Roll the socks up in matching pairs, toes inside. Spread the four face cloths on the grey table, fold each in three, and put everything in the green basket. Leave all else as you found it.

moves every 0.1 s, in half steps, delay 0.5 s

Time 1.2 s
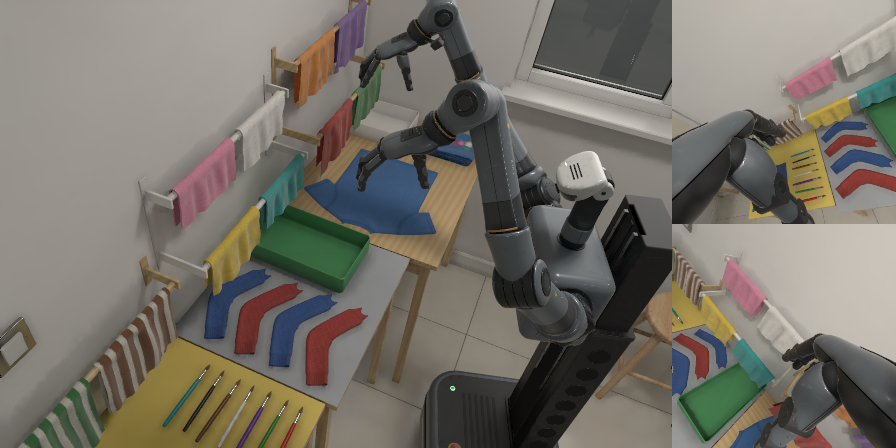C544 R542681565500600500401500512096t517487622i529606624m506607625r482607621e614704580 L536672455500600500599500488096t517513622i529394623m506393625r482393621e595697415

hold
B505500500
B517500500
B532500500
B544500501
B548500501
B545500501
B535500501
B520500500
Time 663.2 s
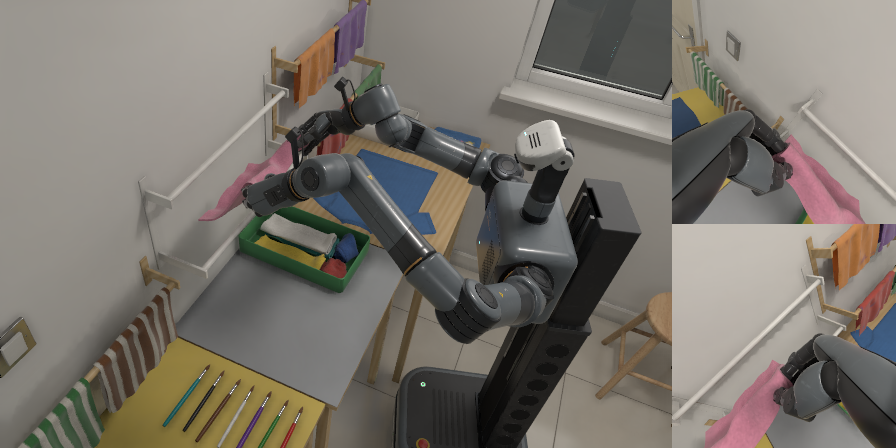C544 R492693516430558458480540589000t518542622i524556623m506549624r487549621e562717572 L472693472485558580580460545000t517455621i524442625m506445624r487449621e567696398

R508582493e514512531 L506582494498500497500
R506588494500500496500e505528525 L505588493497502495500
R501586497499500494500 L500586493499502494500
R498580497 L498582497
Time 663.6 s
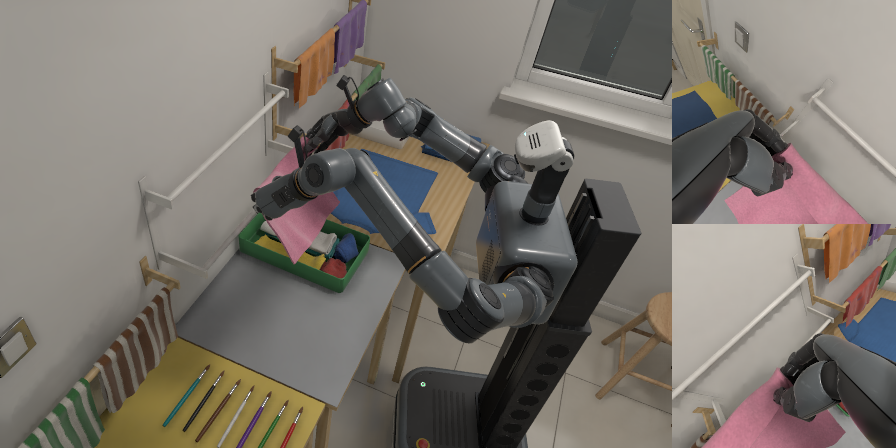C544 R494703514433561457482543588000t518542622i524556623m506549624r487549621e566712577 L474703470488562578578457546000t517455621i524442625m506445624r487449621e568697395

R496574498500500500500e492556509 L497574499501500502500
R496572498501498502500e488570503 L498570501
R495572499502500503500e490574503 L496570500502500503500
R491570501502500503500e495568503 L491572501502500503500
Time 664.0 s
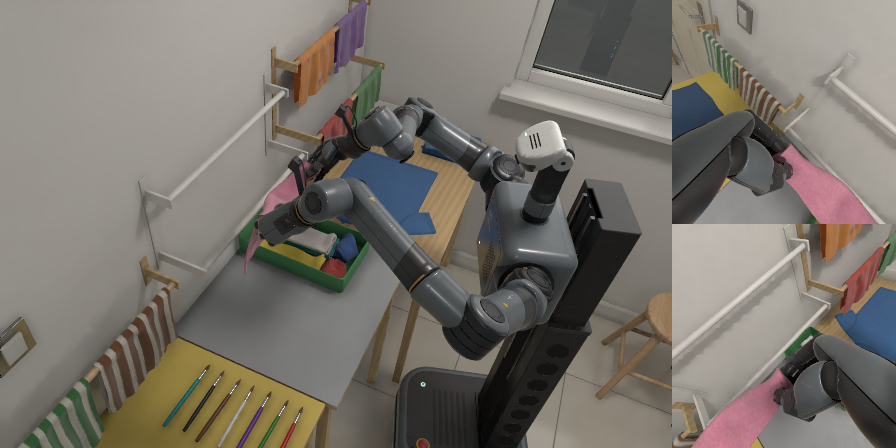C544 R495720513435562456483545588000t518542622i524556623m506549624r487549621e567718583 L475720469491563577577455546000t517455621i524442625m506445624r487449621e570702390

R488570503502500503500e499556503 L488570503502500503500
R486572504502500503500e505550504 L486572504502498503500
R484570505502500503500e505544504 L485570506
R482572506502500503500e506552503 L483572507502500503500
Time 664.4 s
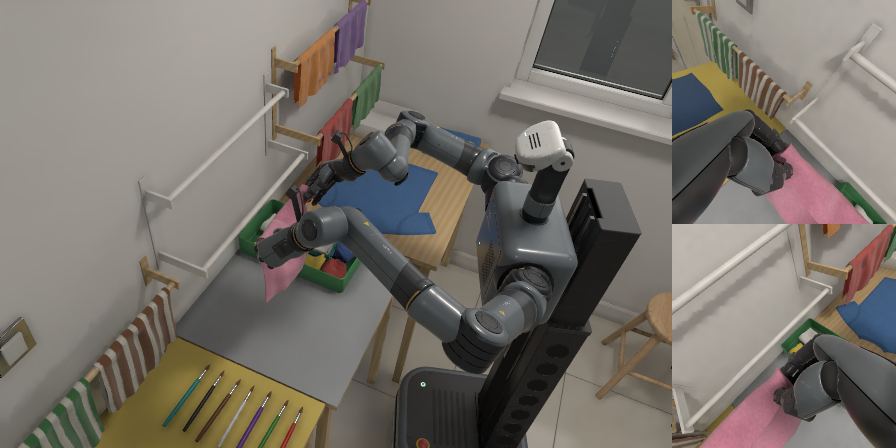C544 R494736513434562456483544588000t518542622i524556623m506549624r487549621e566732585 L474736469490562578577456545000t517455621i524442625m506445624r487449621e570707387

R479574508502500503500e508552502 L479572508502500503500
R475572510500500504500 L474570508502500503500
R474574511e511550498 L474574508502500503500
R481556507501500502500e508548493 L481556507
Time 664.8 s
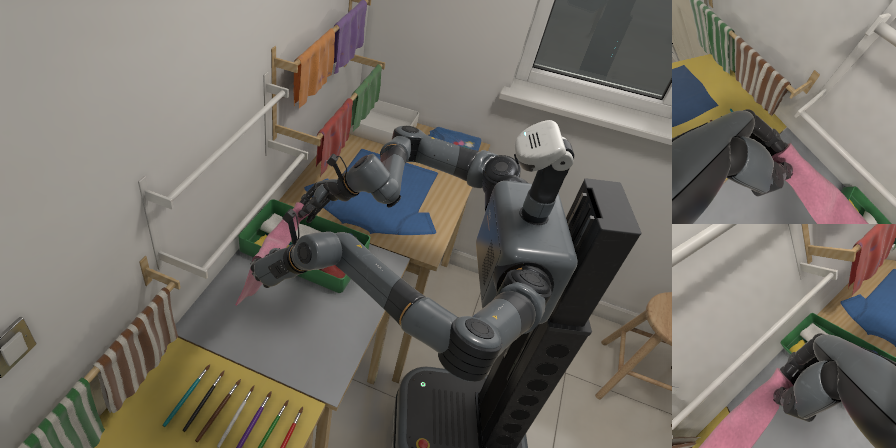C544 R490752513433561457481542589000t518542622i524556623m506549624r487549621e566743585 L471752470488561578578457545000t517455621i524442625m506445624r487449621e568711387

R492526502e504526495 L490524503
L500504500499498503500
R503496501
hold
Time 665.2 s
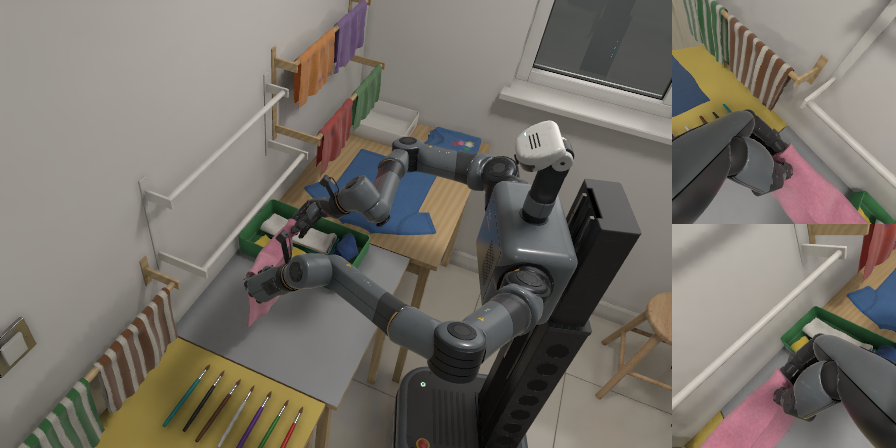C544 R485768515432559458480541589000t518542622i524556623m506549624r487549621e568754586 L465768472487560579580459544000t517455621i524442625m506445624r487449621e563717389

hold
hold
hold
hold
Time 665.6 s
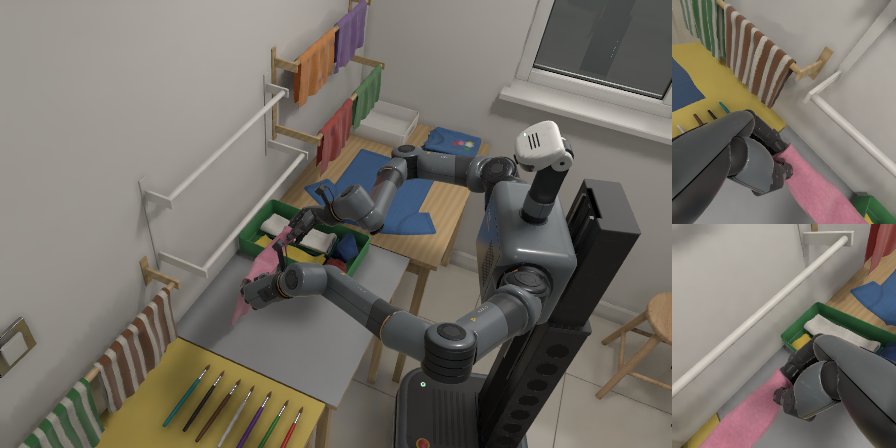C544 R484771515431559458480541589000t518542622i524556623m506549624r487549621e569757585 L464771472486560579580460545000t517455621i524442625m506445624r487449621e562719389

hold
hold
hold
hold
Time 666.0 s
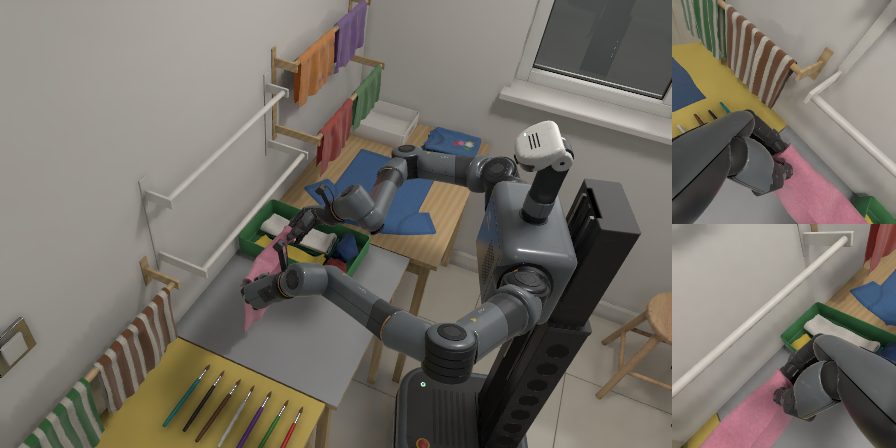C544 R484771516431559458480541589000t518542622i524556623m506549624r487549621e569757585 L464771472485560579580460545000t517455621i524442625m506445624r487449621e562719389

hold
hold
hold
L500500500
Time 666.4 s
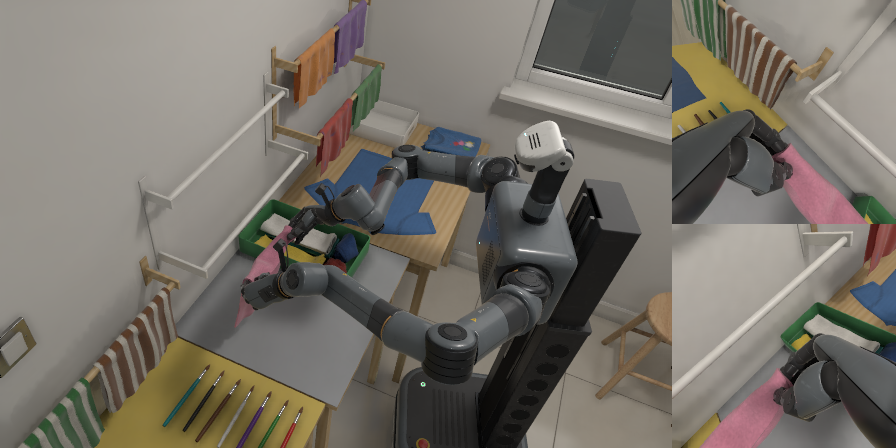C544 R484771516431559458480541589000t518542622i524556623m506549624r487549621e569757585 L464771472485560579580460545000t517455621i524442625m506445624r487449621e562719389

hold
hold
hold
hold
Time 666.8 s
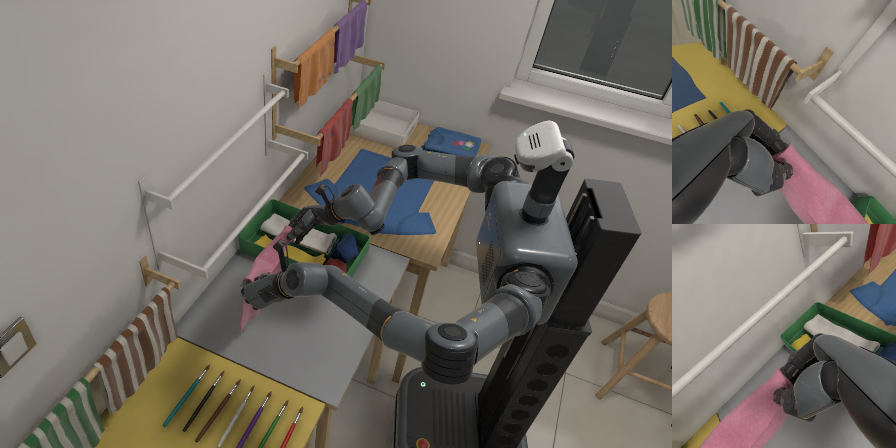C544 R484771516431559458480541589000t518542622i524556623m506549624r487549621e569757585 L464771472485560579580460545000t517455621i524442625m506445624r487449621e562719389

hold
hold
hold
hold
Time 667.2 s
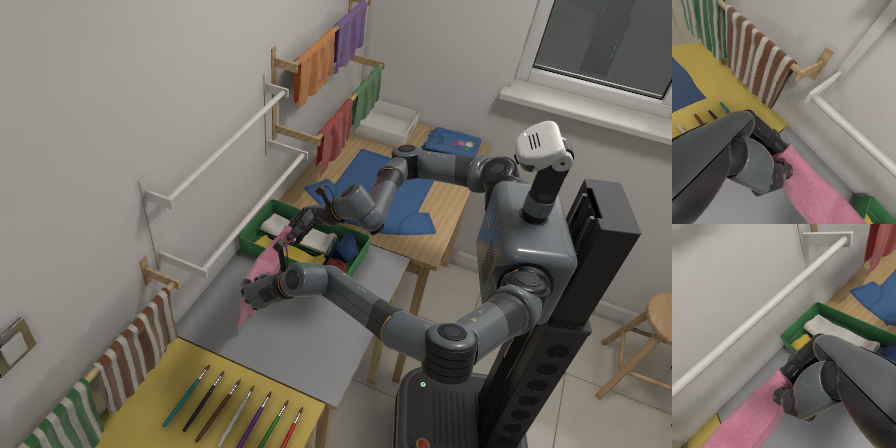C544 R484771516431559458480541589000t518542622i524556623m506549624r487549621e569757585 L464771472485560579580460545000t517455621i524442625m506445624r487449621e562719389

hold
hold
hold
hold
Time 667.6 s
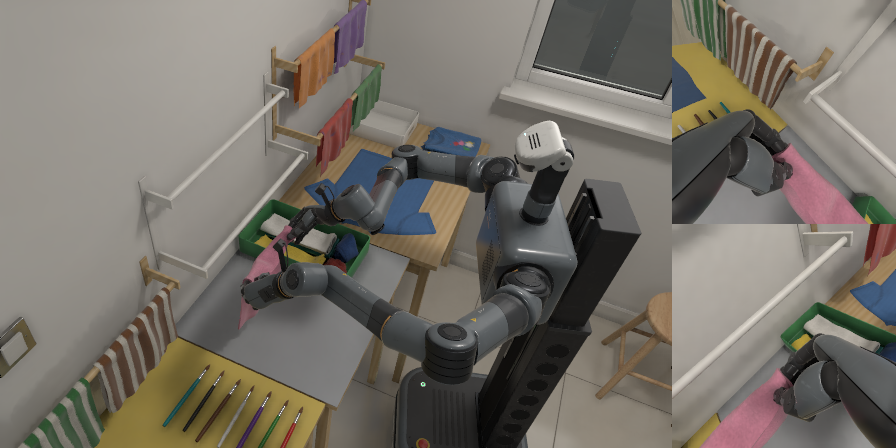C544 R484771516431559458480541589000t518542622i524556623m506549624r487549621e569757585 L464771472485560579580460545000t517455621i524442625m506445624r487449621e562719389

hold
hold
hold
hold
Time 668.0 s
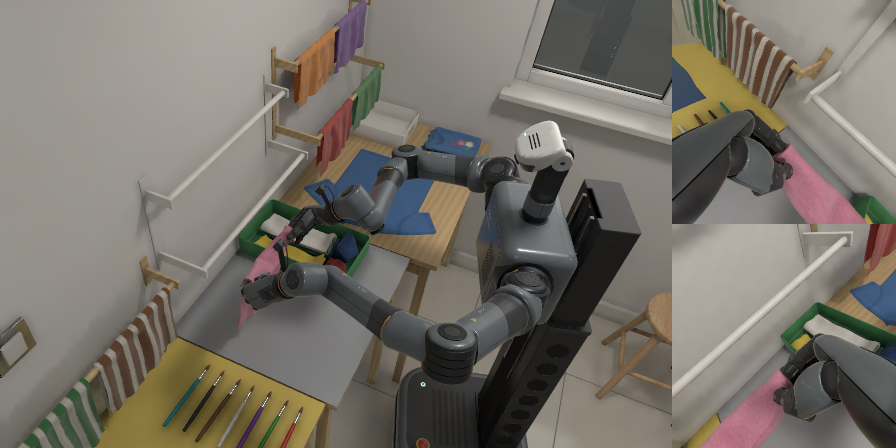C544 R484771516431559458480541589000t518542622i524556623m506549624r487549621e569757585 L464771472485560579580460545000t517455621i524442625m506445624r487449621e562719389

hold
hold
R485534506e508540491 L484534505
R470568513e517576478 L469568511
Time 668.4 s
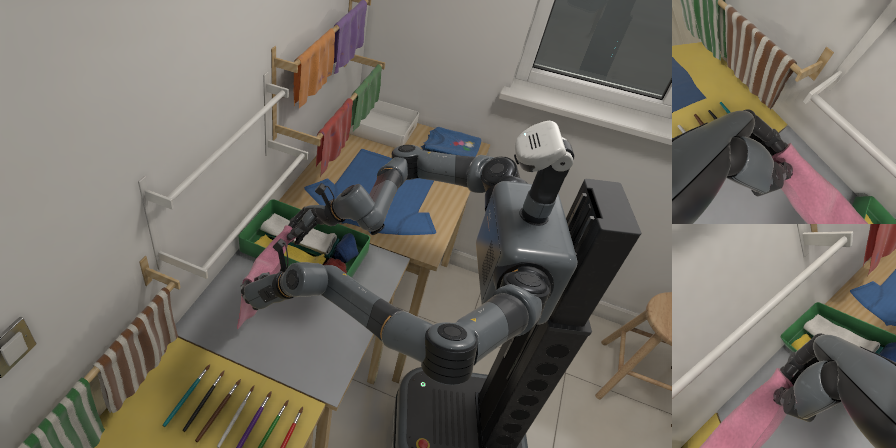C544 R484771516431559458480541589000t518542622i524556623m506549624r487549621e569757585 L464771472485560579580460545000t517455621i524442625m506445624r487449621e562719389

R471580510e522580474 L470578513
R481572507e523570475 L481570507
R495554503e522558478 L494556501
R504540500e521548481 L502540499
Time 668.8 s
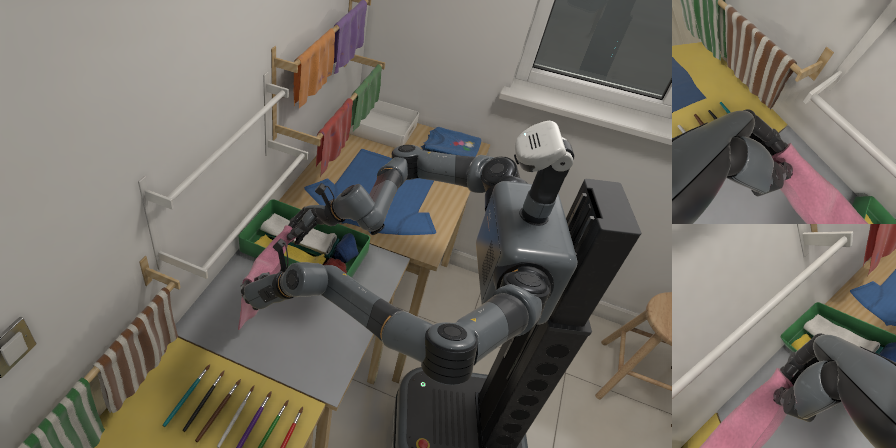C544 R482776516431559458480541589000t518542622i524556623m506549624r487549621e569761584 L462776473485560579580460545000t517455621i524442625m506445624r487449621e560720390

R517532493499500498500e521544481 L514528492500500496500
R529524486496500493500e521544476 L530524487498500492500
R544518479494500490500e523542475 L545518481495500491500
R553516476497500490500 L552516474494500490500
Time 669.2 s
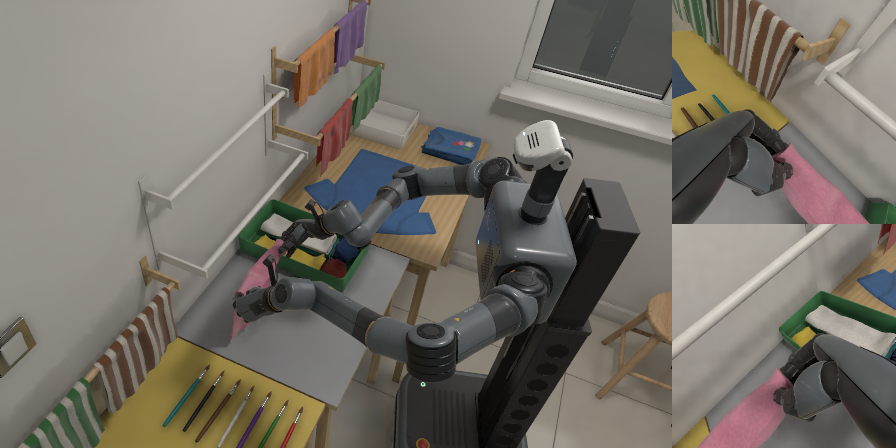C544 R478790518431559458480541589000t518542622i524556623m506549624r487549621e574776579 L458790474486560579580460545000t517455621i524442625m506445624r487449621e555727395

R553520476497502490500 L553520476496500489500
R547526477496502489500 L548526479496500489500
R542532480495500487500 L542532480495500487500
R542534480493498488500 L542534480493500488500e514494488
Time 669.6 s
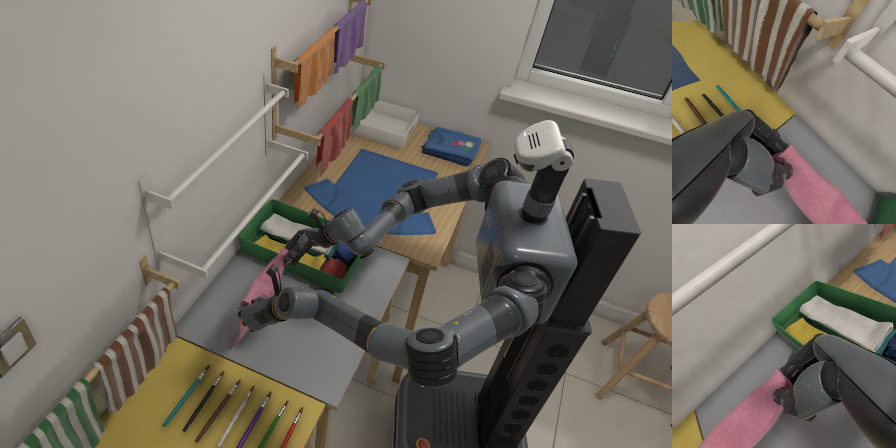C544 R484795515434561456482544588000t518542622i524556623m506549624r487549621e579785574 L464795471489562578578457546000t517455621i524442625m506445624r487449621e557727392

R544536479494500490500 L545536481494500490500e515492487
R546536480496500489500e524526486 L545534481496502489500
R547540477495500487500e533536476 L546538480495502487500
R547542477495500487500 L547542477495500487500
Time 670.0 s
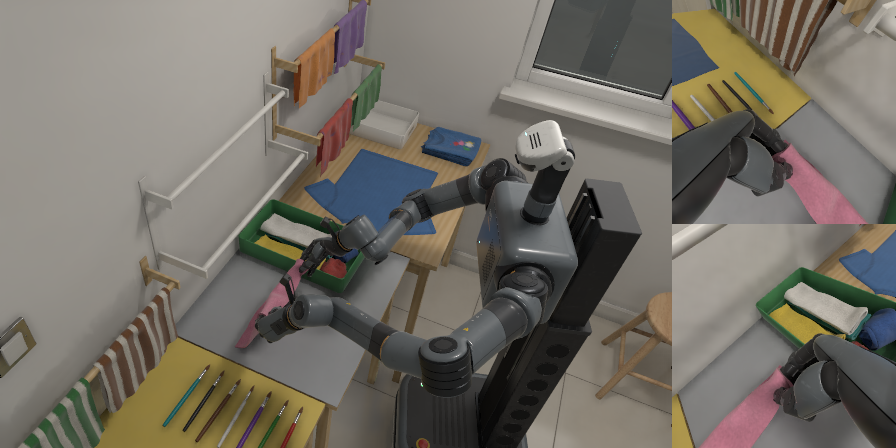C544 R496802510440565454487549586000t518542622i524556623m506549624r487549621e583791572 L476802466495566575573451548000t517455621i524442625m506445624r487449621e562727387

R548546479495500487500 L550546478494500485500
R550546478494500485500e537530481 L550548478494500485500
R547544477494500485500e543532470 L546544480492500486500
R544542479494498485500e537526476 L544542479492500486500
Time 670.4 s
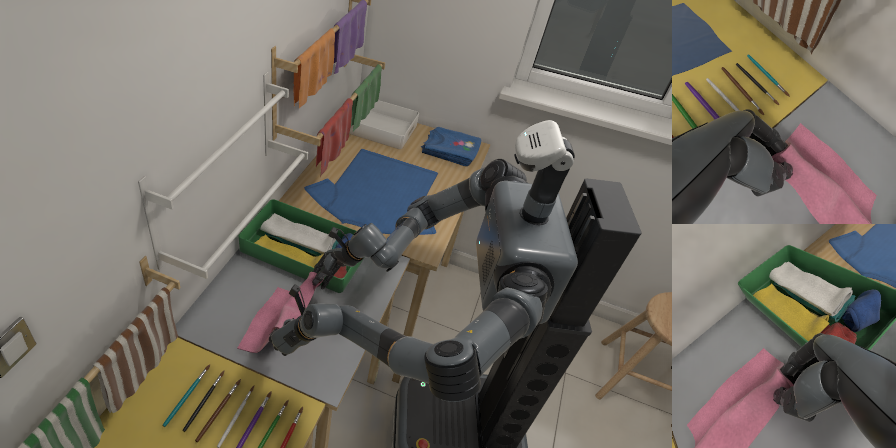C544 R505809506445568451491553584000t518542622i524556623m506549624r487549621e589797569 L485809462500569573569448549000t517455621i524442625m506445624r487449621e565726384

R540540481495500487500e530518487 L542538480495500487500
R537536483496500489500e524512493 L537534483496502489500
R535532484496500489500e522510494 L535532484494502490500
R533530485495500487500e520510495 L533530485493500488500
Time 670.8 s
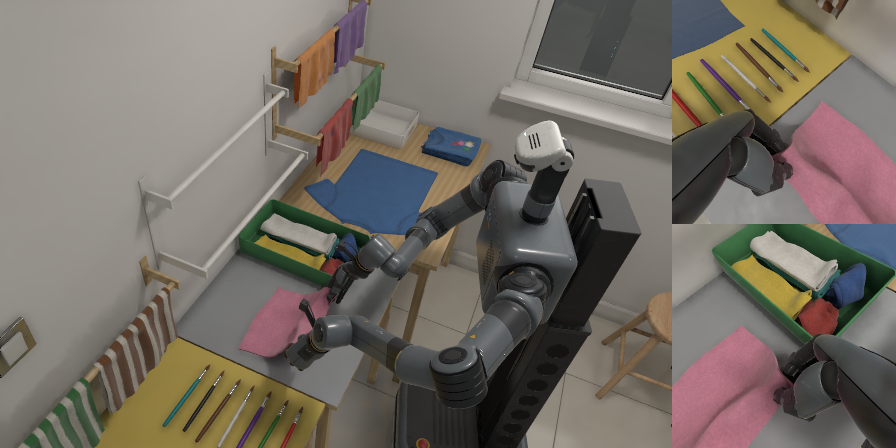C544 R517821500453571448497558582000t518542622i524556623m506549624r487549621e597804564 L497820456508572569563443553000t517455621i524442625m506445624r487449621e567727382

R530524487495500487500 L530526487495500487500
R526520489496500489500 L525522490496500489500
R520516491496500493500 L520516491496500493500
R517512493497500495500 L518512492497500495500
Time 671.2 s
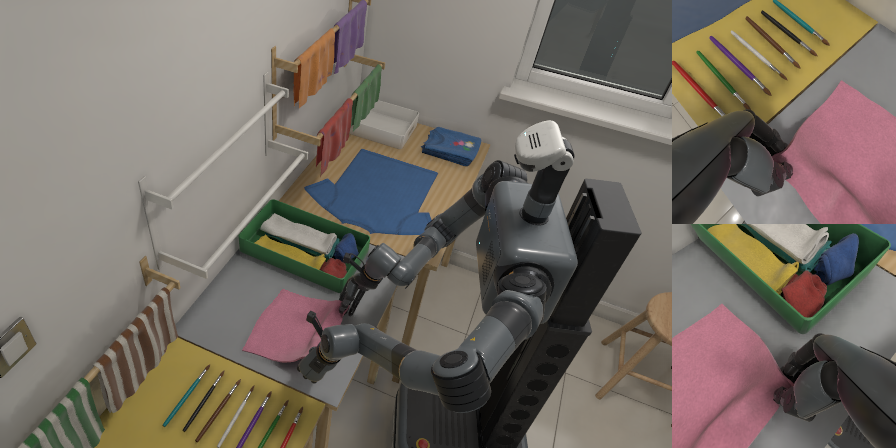C544 R525829496460573445503561579000t518543622i524556623m506549624r487549621e603807562 L506828452515574566558439555000t517455621i524442625m506445624r487449621e568728381

R513508495 L515508494497500495500
R511506496498500497500 L510506497
R505504497 L503502498499500498500
R502502499 L502500499
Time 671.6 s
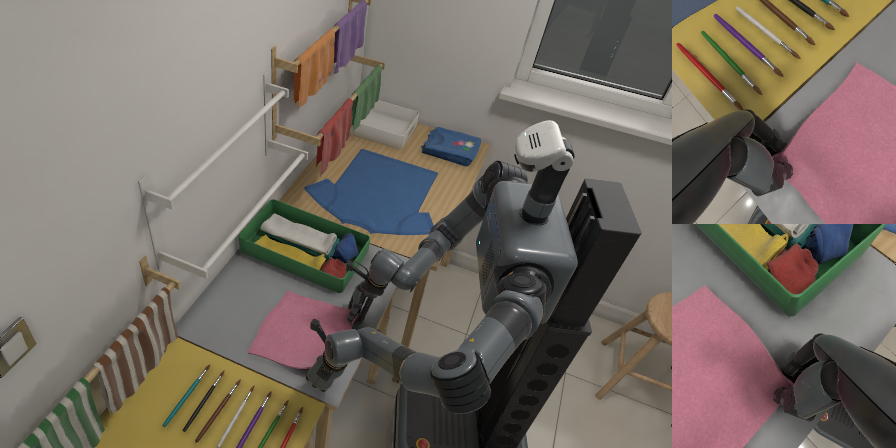C544 R530833494465574443507563577000t518543622i524556623m506549624r487549621e606808561 L511832450520574564553437557000t517455621i524442625m506445624r487449621e568729381

hold
hold
L500500500
hold
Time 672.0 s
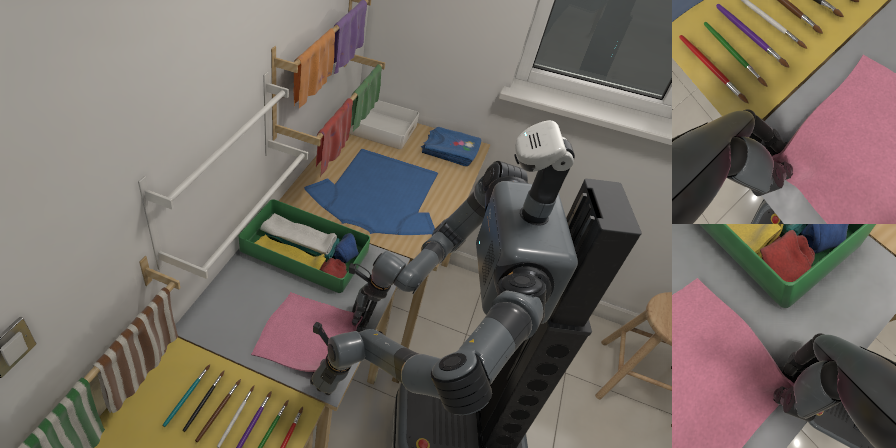C544 R532834493467574442508564576000t518543622i524556623m506549624r487549621e608809560 L513834449522575563552437558000t517455621i524442625m506445624r487449621e568729381

hold
R500498504510496494500t503526487m500491495 L498500497490502503500
R499498510519492489500t502519492i499490497m500495497r500502501 L495500496479504508500t503483492i499515494m500505497r500498500
R499500510522490487500t500503499i500498500m500505500r499508501 L493500495474506508500t501499500i500505498m500499500r499494500
R498500508522490487500t499494501i500501501m500509500r499508500e456482496 L493500495474506508500t500509503i500500499m500497501r499492500
R498498508524490489500t499487502i501506501m500513500r499508499e429460525 L493500492474504508500t500515503i501495500m500492501r499490500
R497498511524490489500t498493501i500502501m500508500r500504500e404432549 L494500494476504507500t500511502i500498500m500496501r500496500
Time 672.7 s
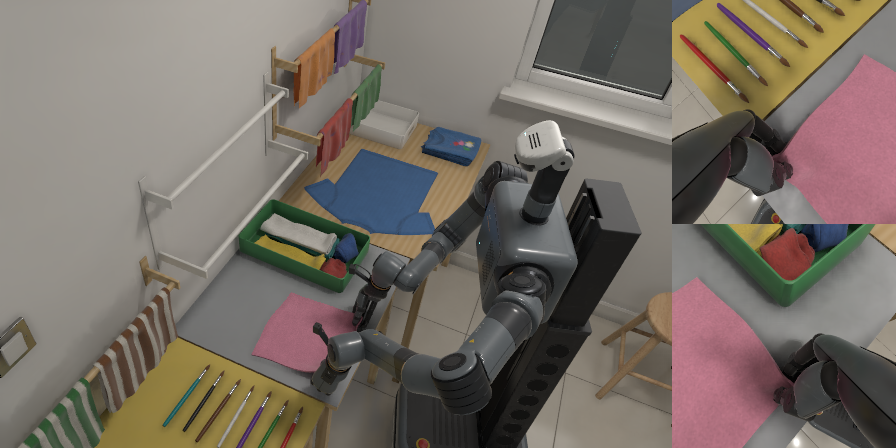C544 R533834494470578445508560580000t518543622i524556623m506549624r487549621e607809560 L513834448521578559553441560000t517455621i524442625m506445624r487449621e568729381

R496498514522492487500t499490501i501507501m500509501r499508500e403422544 L493498495476504507500t500512500i501493500m500493500r499493500
R496498514521492485500t500497500i500502500m500503500r500505500e418426527 L493498495476506507500t500502500i500499500m500499500r500499500
R497496511520490486500t500493500i501507500m500507500r499509500e432432514 L493498495478506506500t500505500i501494500m500494500r499493500
R499496510518490487500t500499500i500501500m500501500r500502500e440434505 L494498494478504506500t499500500i500498500m500498500r500498500
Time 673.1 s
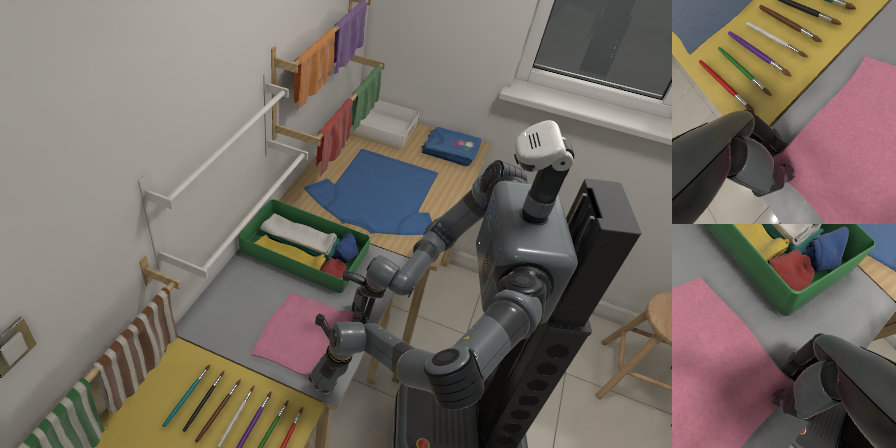C544 R533834495480587456507546588004t517537623i525558624m506557624r487557621e596804560 L511834447519588544558454567005t517463623i525442624m506441625r486441621e564730384

R498496508518490487500t500495500i501506500m500506500r499506500e448440493 L496498498478504506500t500506500i501493500m500493500r499492500
R496494505519490489500t500493500i501507500m500507500r499507500e454444485 L498498501479508508500t500507500i501493500m500493500r499493500
R500486500515484494500e465452488 L501490502485516506500
R502478496511476498500m500504500e474460494 L503480501492526507500
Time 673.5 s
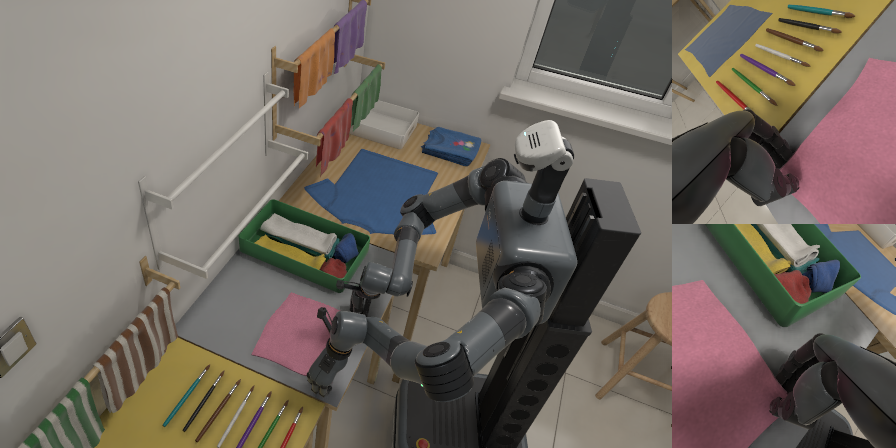C544 R532834498491595470504530595019t517529624i525564625m506564624r486564621e577788567 L510834445516595527563470572019t517471624i525436625m506436625r486436621e560730388

R506470494510474501500e476458498 L505470501495530507500
R506464494510474501500e476456498 L508462502495530507500
R504468495507472500500e480460498 L508468502495530507500e519478485
R503476494507472500500e485466497 L506476506495532507500
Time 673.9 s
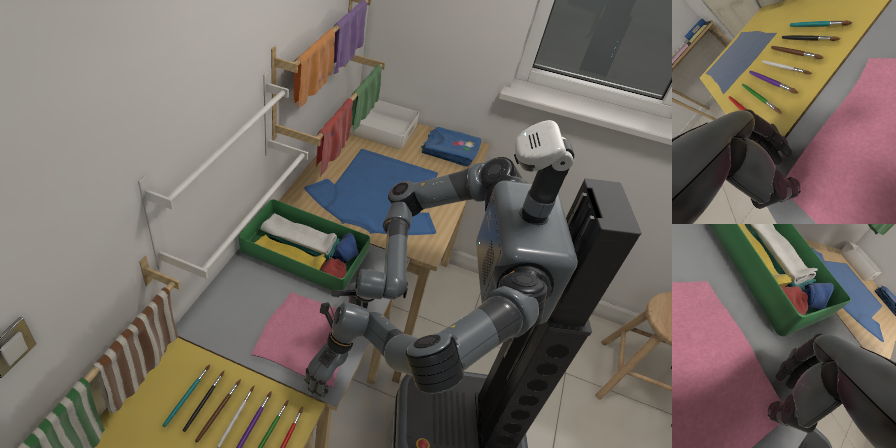C544 R532832500500599484494516599034t517521624i526572625m506573624r485573621e567775565 L509832444512599510571484568034t517478624i526428625m506428625r485427621e557730391

R500484493509470499500e482458492 L508486509495534507500
R499492491509468499500e481454490 L507496512494536506500
R498498492511468498500e485464490 L507500512492536507500
R498498492510470497500m500499500e491476492 L506500510491534508500
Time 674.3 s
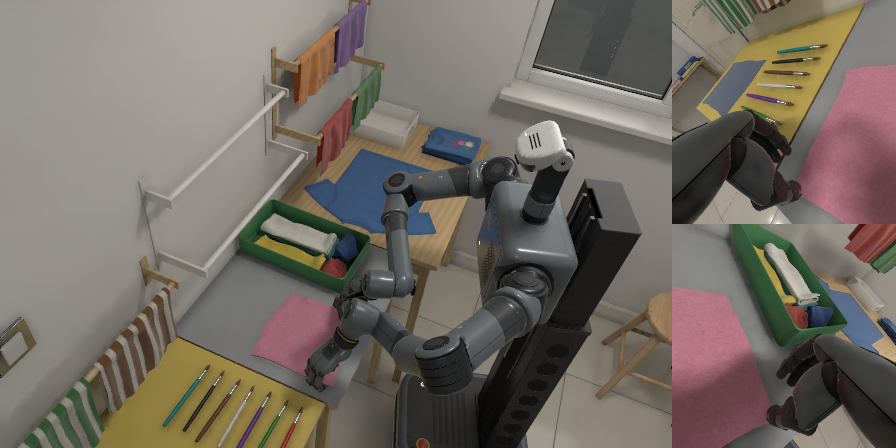C544 R534826499501599490476510597036t517520624i526573625m506573624r485573621e563766566 L510826444509599506584489554035t517479624i526427625m506427625r485427621e562725387

R498498492510470497500 L507500512491536508500
R498498492510470497500t500501500 L509500511492536507500
R496498493509470499500 L508502509492534507500
R496500493506470499500 L505500509495534507500
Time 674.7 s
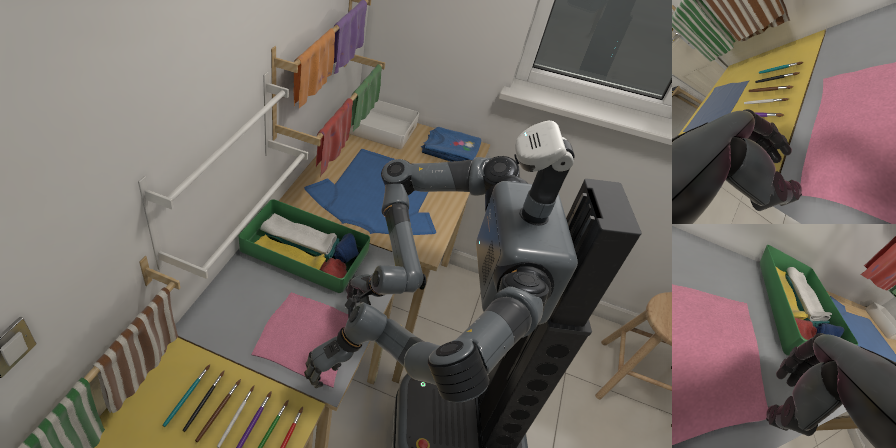C544 R534824498500600491454508588036t517520624i526573625m506573624r485573621e560758568 L510824444508600506595491530035t517479624i526427625m506427625r485427621e567724383

R496500493505470497500 L505502509497534506500
R496498493504470500500i500499500r500499500 L504502507499534505500m500501500
R498498492503470501500 L504500507499534503500
R499500494501470502500e500480512 L506498506499534503500
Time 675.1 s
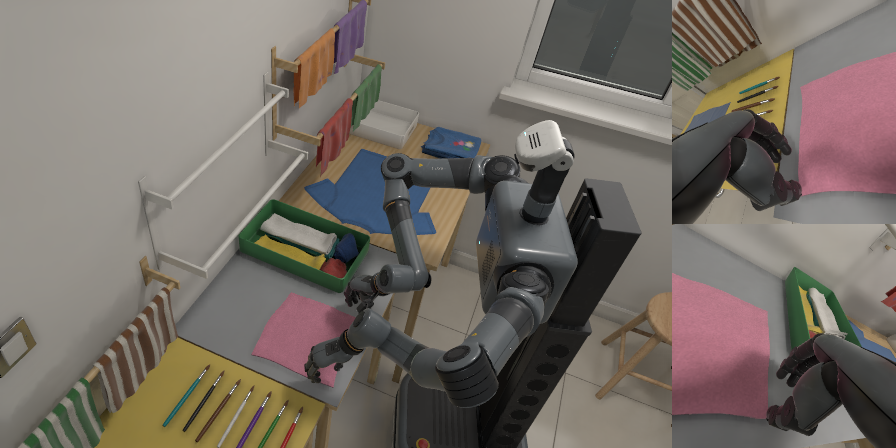C544 R534824497501600495433504574035t517521624i526573625m506572624r485573621e560754568 L511824446506600502600494505035t517479624i526427625m506427625r485427621e570724381

R499500494501468502500 L505498509500534504500
R498498492501468502500 L505500509501534502500t500499500i500501500r500501500
R498498492501468502500 L504500507501534502500
R497500495501472502500 L502500508501532502500
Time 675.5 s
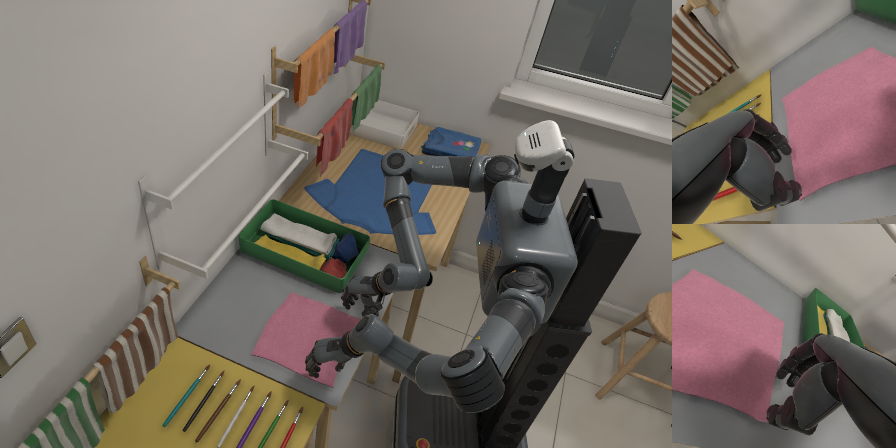C544 R533824495501600498418502557034t517521624i526572625m506572624r485573621e559751570 L512824448503600500598497478035t517479624i526427625m506428625r485427621e572724379

R500500496500482500500 L503500505501520502500
hold
R500500500
hold
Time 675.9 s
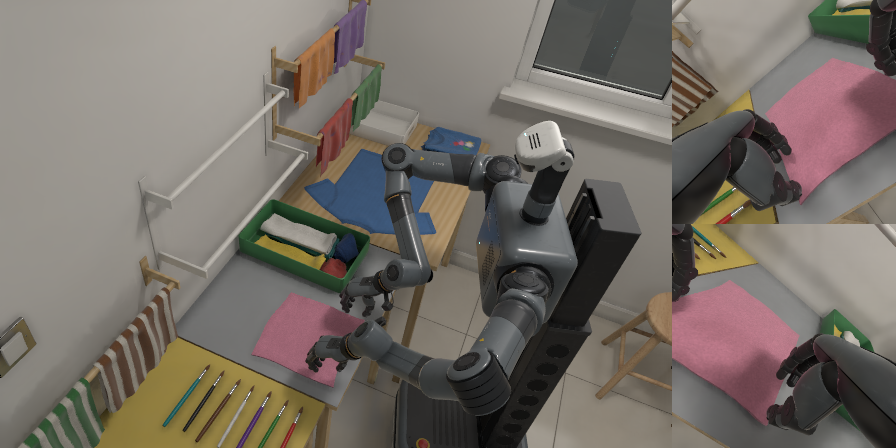C544 R533824494500600500406500535034t517521624i526572625m506572624r485572621e560747572 L513824449501600499589499453034t517479624i526428625m506428625r485428621e574723377

R500504500t500497500i500503500m500502500r500503500 L500502500t500502500i500498500m500498500r500498500
R503520501501500502500m500503500e499508494 L502518492501500502500t500503500i500497500m500497500r500497500
R505536501501500506500m500502500r500502500e498516489 L507536484503500505500t500502500i500498500m500498500r500498500
R505540501501500506500t500496500i500504500m500504500r500504500e499520491 L509542483506500506500t500505500i500495500m500496500r500495500
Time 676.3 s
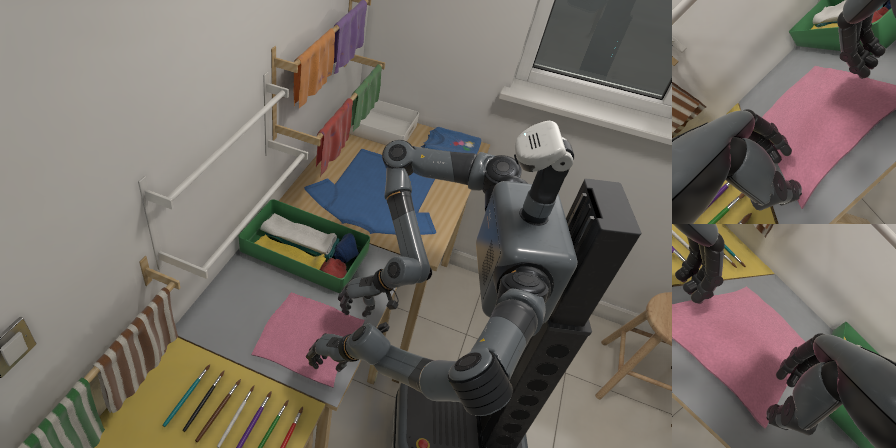C544 R532824493500600500404500527034t517521624i526572625m506572624r485572621e560746573 L514824450500600499584500446034t517479624i526428625m506428625r485428621e575723377

R505536501501500506500e499520491 L508538486506500506500
R503530501 L505532493r500497500
R500526500r500501500 L502526499i500499500
R501522502 L501520502
R500514500t500502500i500498500m500498500r500498500 L501516502t500498500i500502500m500502500r500502500
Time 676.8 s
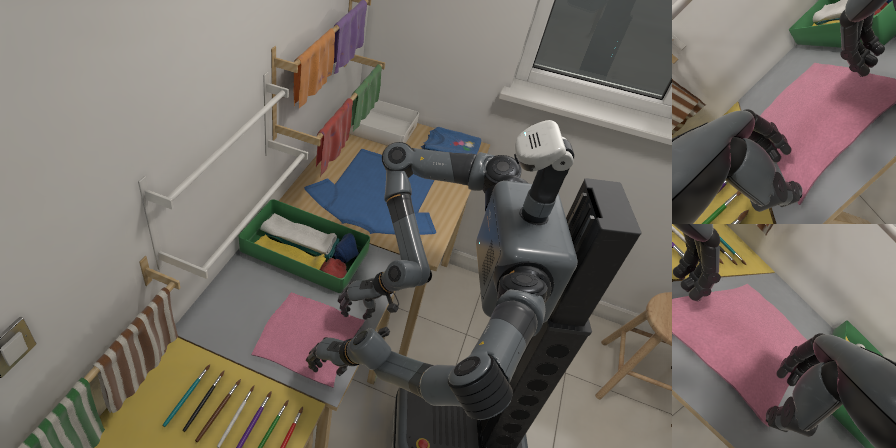C544 R533829494498600500404498527039t517519624i526575625m506575624r485575621e560749571 L514829448498600501584502446038t517481624i526426625m506426625r485426621e576729375

R500506500t501505500i500497500m500499500r501494500 L500508500501500502500t500494499m500502499r501506500
R498504501t501513498i499493499m500497499 L500506500t501488498i500505499m500503499
R495504503501500502500t502525495i499487498m500494499r500495500 L496506500t502480497i499509499m500505499
R492504502t503532490i499482496m500490498r500497500 L492504502501500502500t502480496i499510498m500506499r500502500
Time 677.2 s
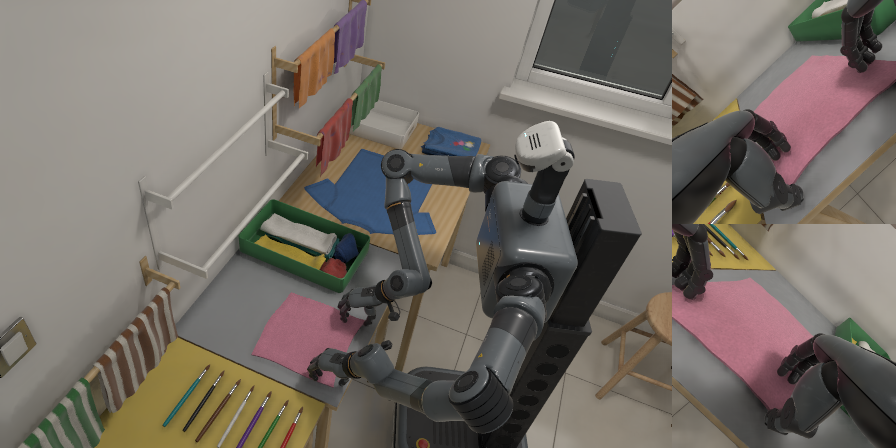C544 R533836494495600501404495527045t516516624i526578625m506578624r485578621e560753570 L515837447496600503584505446046t517484624i526422625m506423625r485422621e576734375

R494502501i499485496m500491498r500496500 L493504504t502476493i499514497m500508498r500503500
R497502502t501510497i499491498m500493499r501494500 L497502502t501482494i499512497m500508498r500505500
Rt500498503i500497500m500497501r501494500 L498502501t500493498i500506499m500506499r501506500
R498500501t499494503i500499500m500499501r500495500 Lt499505503i500500501m500503501r501506500
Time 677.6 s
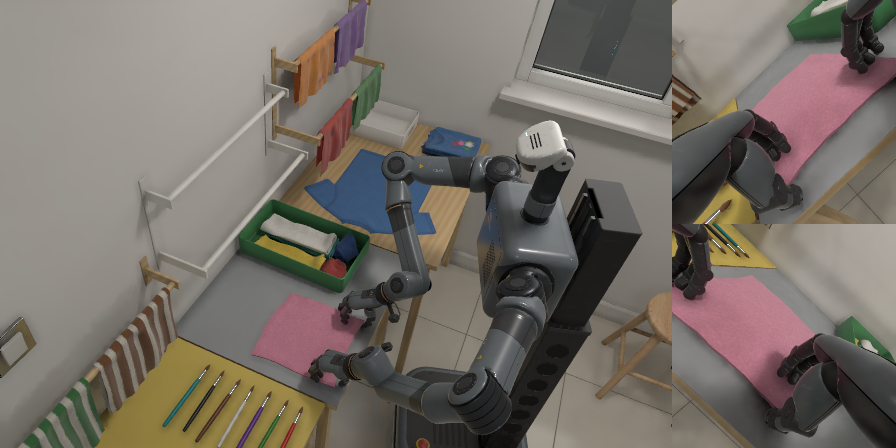C544 R533837494495600501404495527035t517523623i526573625m506576624r485573621e560753570 L515837447495600503584506446037t517479623i526425624m506425624r485427621e576735375

Rt499493503i500499500m500499501r500495500 Lt499508504i500499502r500505500
Rt499494503i500500501m500499501 Lt499509504i500498502r500504500
Rt500494502i500501501r500497500 Lt499507503m500500501r500503500
Rt500495502 Lm500501501r500503500
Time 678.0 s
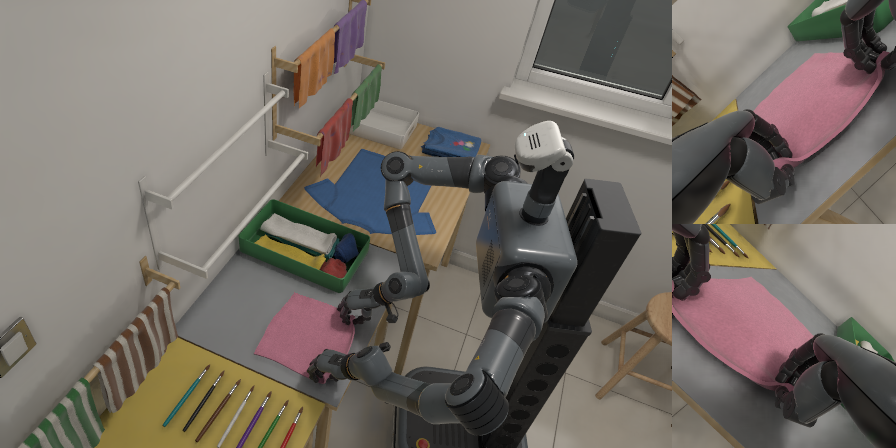C544 R532837494494600501404494527004t518544618i525563623m506567622r486568621e560754570 L514838448494600503584507446003t519455617i525438622m506434622r485431621e576736375

Rt500497501r500498500 Lt499503501
Rt500498501 Li500498501r500502500
Lt500502501
Rt500498500
